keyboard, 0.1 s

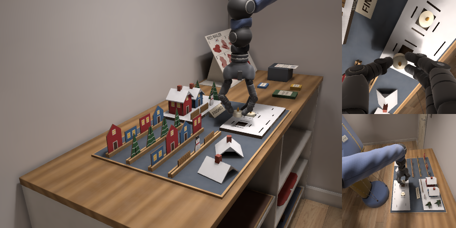R 228 429 1122, 0 100 0, 99 0 -12, 25, tips 0 -24 177, 15 22 178, -15 24 178. Base. Camera 513, -1 37 93, 100 4 0

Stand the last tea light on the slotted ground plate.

> d5 f5 w2 e4 x15
